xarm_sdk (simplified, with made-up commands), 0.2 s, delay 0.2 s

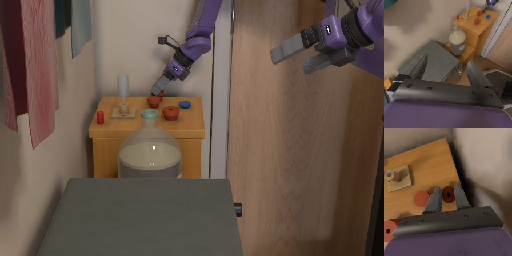R 537 -465 39, 59 -22 -77, -35 -94 0, 32. L 412 281 317, 55 -63 -55, -84 -42 -35, 94. Camera 860 1243 583, -23 -90 -36, -97 24 2
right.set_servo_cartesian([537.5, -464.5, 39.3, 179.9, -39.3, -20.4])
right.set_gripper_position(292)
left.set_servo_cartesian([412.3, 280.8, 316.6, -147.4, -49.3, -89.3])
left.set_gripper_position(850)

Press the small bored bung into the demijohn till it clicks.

right.set_servo_cartesian([545.3, -427.9, 120.6, 179.9, -38.8, -12.8])
right.set_gripper_position(7)
left.set_servo_cartesian([412.1, 280.8, 316.7, -147.4, -49.3, -89.2])
